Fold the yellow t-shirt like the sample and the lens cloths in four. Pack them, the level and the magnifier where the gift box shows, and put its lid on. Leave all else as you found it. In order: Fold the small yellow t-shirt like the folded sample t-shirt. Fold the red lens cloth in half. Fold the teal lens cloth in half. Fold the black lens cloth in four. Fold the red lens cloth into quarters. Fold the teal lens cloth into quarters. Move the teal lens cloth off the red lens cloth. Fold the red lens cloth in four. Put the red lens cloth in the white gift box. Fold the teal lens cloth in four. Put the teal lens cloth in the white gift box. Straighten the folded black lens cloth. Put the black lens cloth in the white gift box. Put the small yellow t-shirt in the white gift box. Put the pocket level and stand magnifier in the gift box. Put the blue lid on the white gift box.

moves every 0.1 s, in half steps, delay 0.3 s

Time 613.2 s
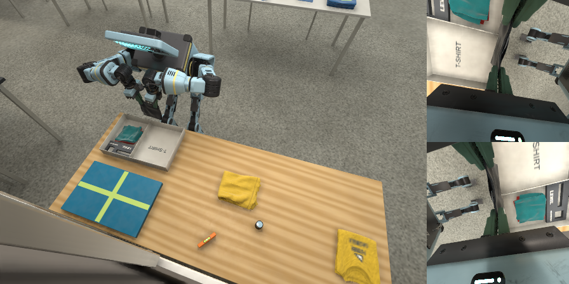C557 R386734472513599496471500404004e312703503 L407733465486599504529500596004e493688457

B502480500
B501482500
B501482500
B501483500
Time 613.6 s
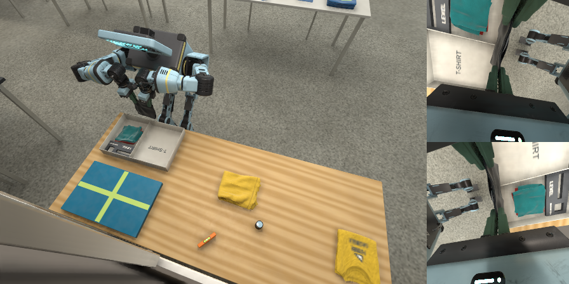C557 R375734474513599496471500404004e300703505 L397733467486599504529500596004e481688459

B501484501
B501486501
B502487500
B501488500
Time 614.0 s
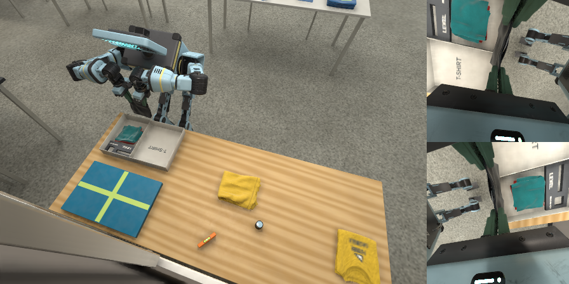C557 R369734476513599496471500404004e295703507 L391733469486599504529500596004e476688461

B501489500
B501490500
B501491500
B500492500
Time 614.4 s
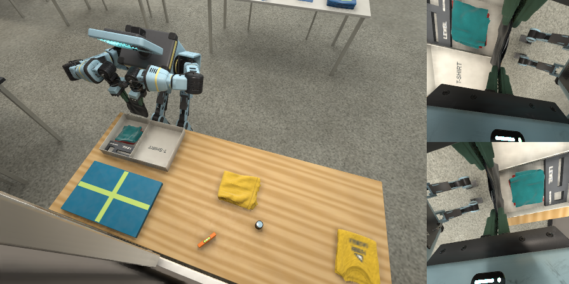C557 R364734477513599496471500404004e289703508 L385733470486599504529500596004e470688462

B500493500
B501495500
B501496500
R502500499500500500500 B500497500
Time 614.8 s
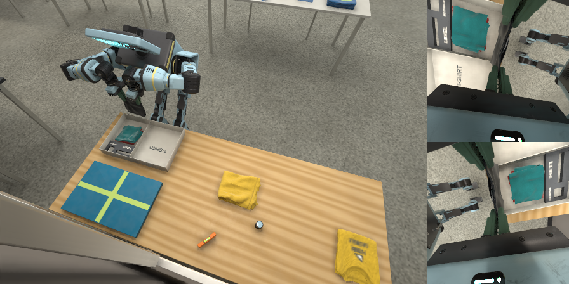C557 R360734478513599496471500404004e285703509 L382733471486599504529500596004e466688463

R500500500
B500499500
hold
hold
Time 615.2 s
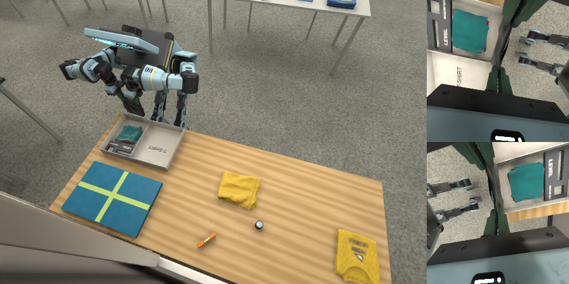C557 R358734478513599496471500404004e283703509 L380733471486599504529500596004e464688464

hold
hold
hold
hold
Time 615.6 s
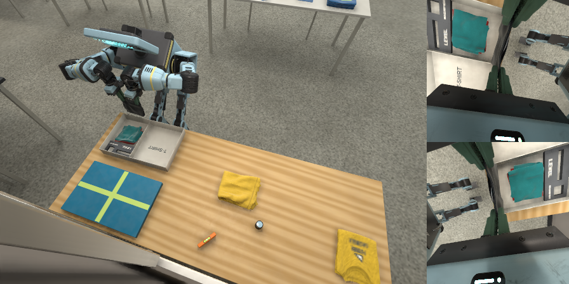C557 R358734478513599496471500404004e283703509 L380733471486599504529500596004e464688464

hold
hold
hold
hold
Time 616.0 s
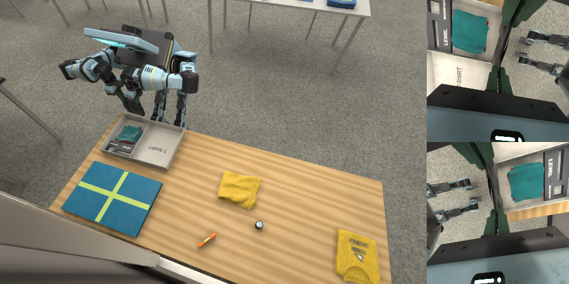C557 R358734478513599496471500404004e283703509 L380733471486599504529500596004e464688464

hold
hold
R501502510502500499500 L501502510504502499500
R503506522506502498500 L503506522506502498500
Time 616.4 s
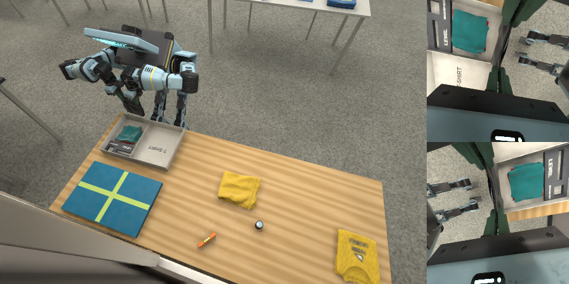C557 R358734478513599496471500404004e283703509 L380733471486599504529500596004e464688464

R505510536510504497500 L504512534510504497500
R505514542511504496500 L506516540511504496500
R508524539513502496500 L508526539513502496500
R510534531513500496500 L508534533513500496500
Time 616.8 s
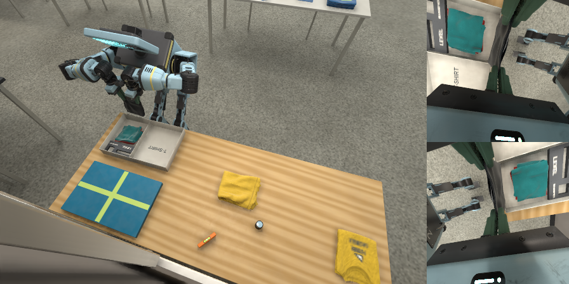C557 R359735481514599498470503405004e282703509 L380734475487599507530498595004e464688463

R506542519511500496500 L506540519511500496500e500516494
R502542506508500498500 L504542505508500498500
R497538490 L497536490
R493530477502500499500 L493530477502500499500
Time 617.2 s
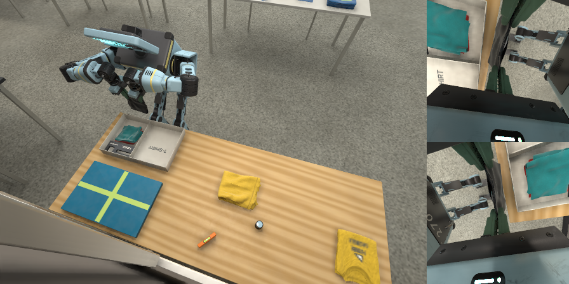C557 R360741489517598507469512406004e281707510 L382740482490598516531488594004e464691462

R487520464 L489520466
R484510457e500500500 L486512456498500501500
R486508454 L486510454500500500500
R486510456502500499500 L486510456504500499500
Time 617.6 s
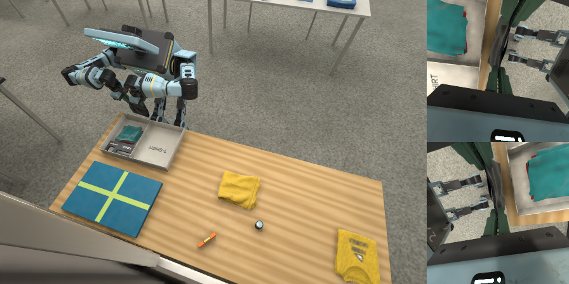C557 R359749485518598510469515406004e280714509 L381748478491598519531485594004e462697460

R484512457506500498500 L487514458506500498500
R484512457508500498500 L487514458507500496500
R487512458508500498500 L487514458507500496500e477510494
R488514460508500498500 L487514458508500498500e477512494
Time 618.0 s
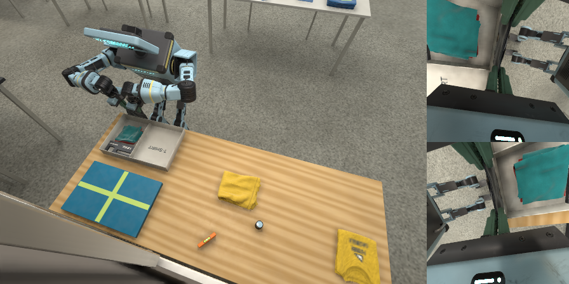C557 R356751477518598512469517406004e281714508 L378750469492598521531483594004e460699459

R486518460508500498500 L486518460508500498500e477516494
R488522462508502498500 L487522464508500498500e473518494
R489524464508502498500 L489524464508500498500e475516495
R489526464506500498500 L489528464508500498500e471520494
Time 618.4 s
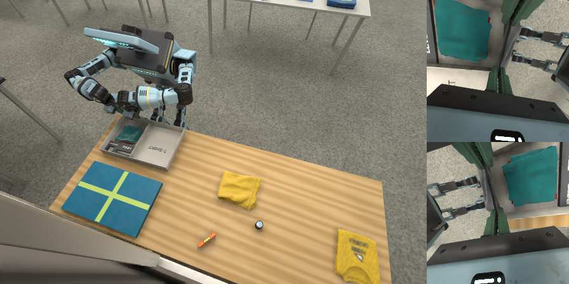C557 R353754468520596518470523408004e283717506 L375753460494596526530477592004e455702457

R489530464506500498500 L489530466506500498500
R487530464508500498500 L489530466506500498500
R487528466507500496500 L489528466508500498500
R489528466508500498500 L489528466509500495500
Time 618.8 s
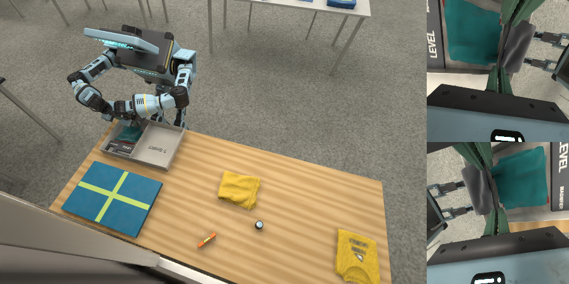C557 R350759459522595523470529409004e287720504 L372758452496595532530470591004e449706456

R489528466508500498500 L489530466507500496500
R489530466508500498500 L489530466506500498500
R489530466 L489530466504500499500
R489528466502500499500 L490528468504500499500
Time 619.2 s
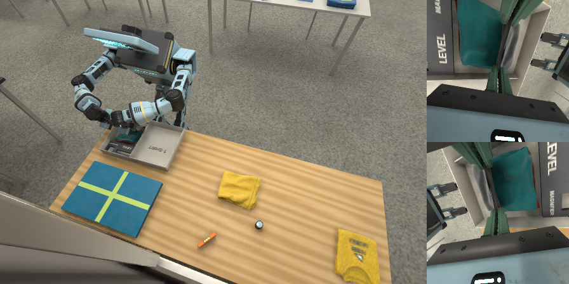C557 R348766452524593529471535411004e292724501 L370765445498593538529464589004e442712455

R491524471 L492524473
R493518479 L494518481
R495508491500500500500 L497510490
R499502498
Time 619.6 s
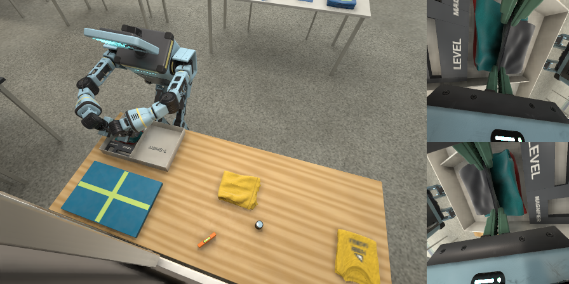C557 R345772444525591532471539413004e300726498 L367771437499591541529461587004e434717456

R500500500
hold
R500500500500500500515 L499498498499500498515
R499498496498500501500 L499498496
R496496493496500501500 L498496492496500501500
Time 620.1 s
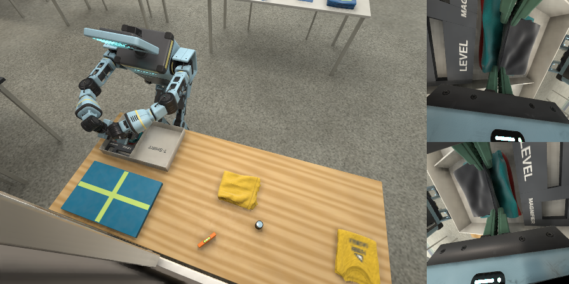C557 R345774442525591532471539412004e303727497 L367773435498591541529461587004e431719456

hold
R499498498498500501510 L499498498498500501509
R501500496494500502500 L497500497494500502500
R498500494489500504500 L496500495489500504500e514486498
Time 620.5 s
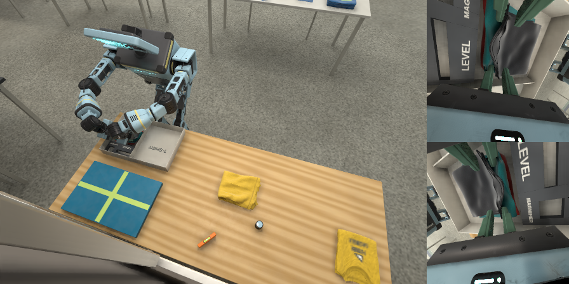C557 R344773441525592531471537412019e303727497 L366772434498592539529463588019e430719457

L499500496
R499498498496500501500 L499500498497500503500
R497500490490500503500e492486500 L497502490491500505500
R495502483483502507505e485486505 L497502482483500505503
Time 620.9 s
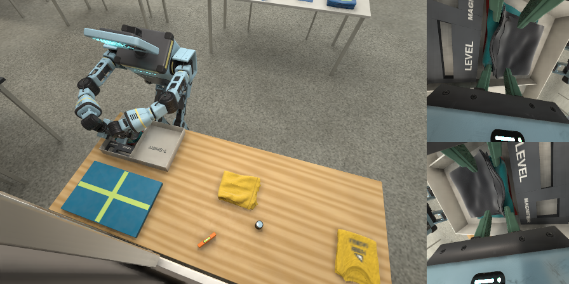C557 R344773441523594526471532410029e301726497 L366772434497594534530468590028e432717456

R494500481481502506500 L494500481481500506500
R494498481483500505497 L492498481483500505500
R494498487489500504500 L496498487489500504500
hold
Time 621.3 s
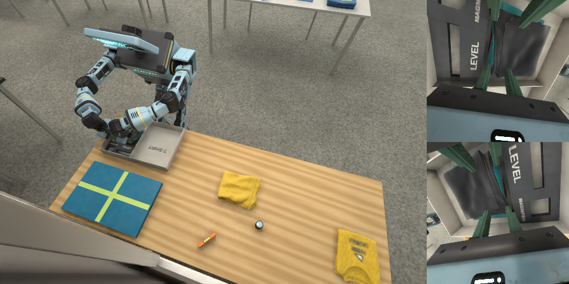C557 R343773438520597516469521407034e298724498 L365772431493597525531479593031e435715456

R500500500
hold
hold
hold
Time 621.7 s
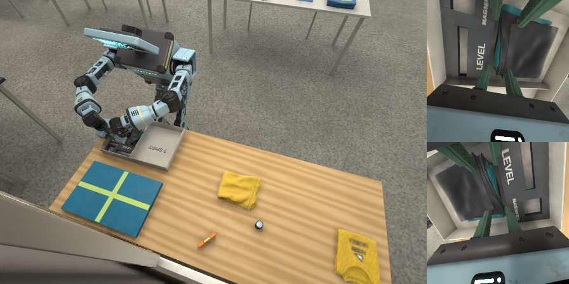C557 R343773436518598511469516406030e297724499 L364772429492598520531484594031e436715456

hold
R497484497494500502504 L501484496492500502504
R494466495487500504508 L501464491487500504507
R492442502483500505500 L507442496485500505500
R493432511483500505509 L511432503483500505500e537450505
R493438513487500504500 L511438507485500505500
R497456509492500502500 L511456507490500503500
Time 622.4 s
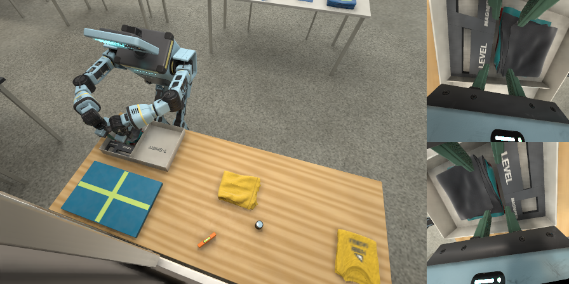C557 R342769435517598506469511406030e295722500 L365768428490598515531489594038e438712456

R499478504496498501500 L505478503
L502494499500500500504
R498500501
hold
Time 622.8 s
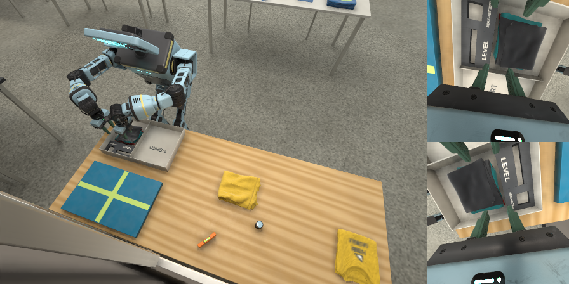C557 R341757438514599496469500405039e290716503 L367756429487599504531500595038e445704457

hold
hold
hold
B500502500
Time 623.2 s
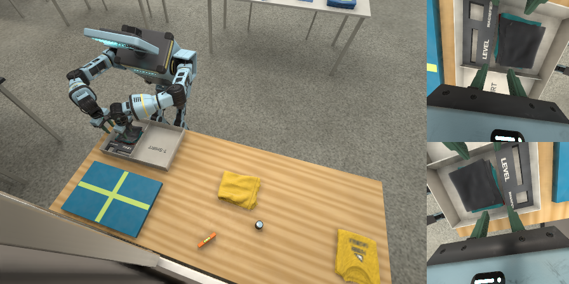C557 R341756438513599495469500405039e289715503 L367755429487599504531500595042e446703457

L500500500500500500503 B500504500
B499505500
L500500500500500500497 B499507500
B499509500
B498510500
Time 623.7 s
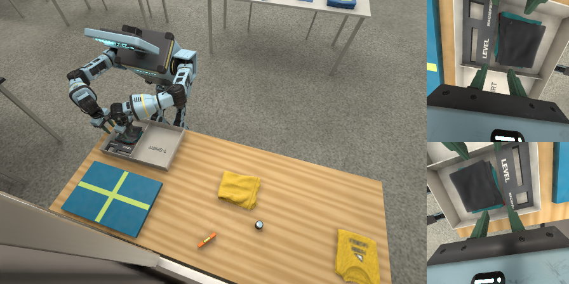C557 R342756437513599495469500405039e291715503 L368755429487599504531500595045e447703457

B498512500
B498514500
L502500499 B498515500
B498517500
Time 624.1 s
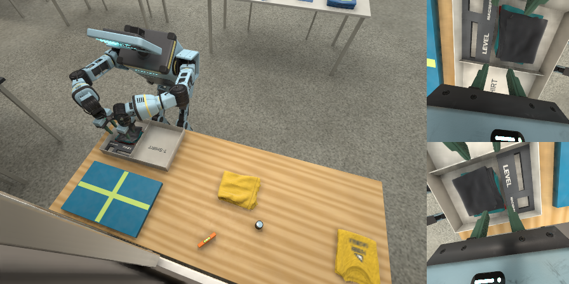C557 R346756437514599496469500405039e294715502 L372755428487599504531500595040e450703456

B497519500
B497520500
B497521500
B497523500
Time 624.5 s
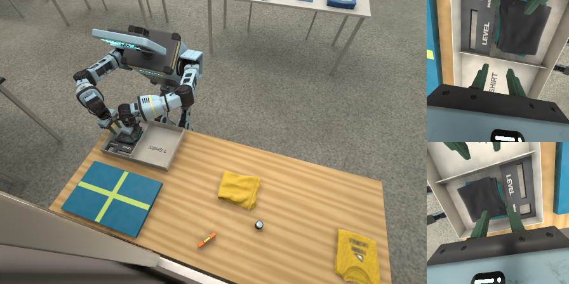C557 R353756436514599495469500405039e300715501 L379755427487599504531500595040e457703455

B497524500
B496526500
B496528500
B496529500
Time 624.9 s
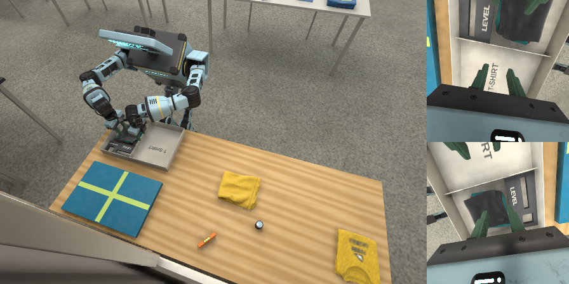C557 R362756434514599495469500405039e310715499 L389755425487599504532500595040e466703453

B496530500
B495531500
B495532500
B495533500
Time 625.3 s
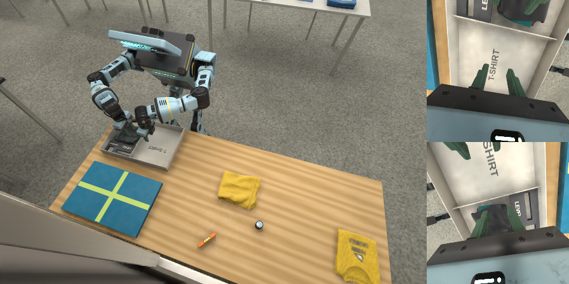C557 R375756432513599495469500405039e322715497 L401755423487599504531500595040e478703451

B496534500
B495535500
B495536500
B495536500
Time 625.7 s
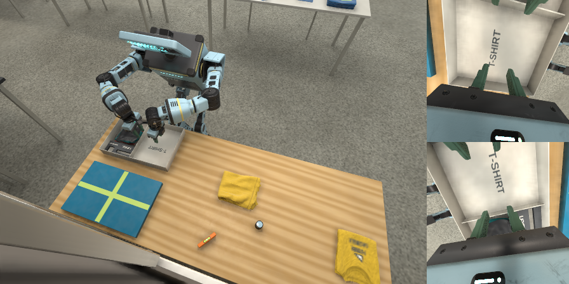C557 R391756429513599495469500405039e340715494 L417755421487599504532500595040e496703448

B495537500
B494538500
B494539500
B495539500
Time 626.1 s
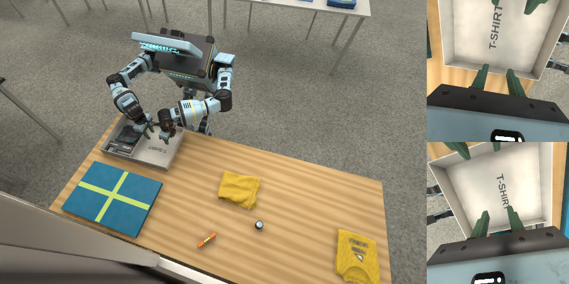C557 R407756427513599495469500405039e356715492 L433755418487599504531500595040e512703446

B495540500
B494540500
B494540500
B494540500
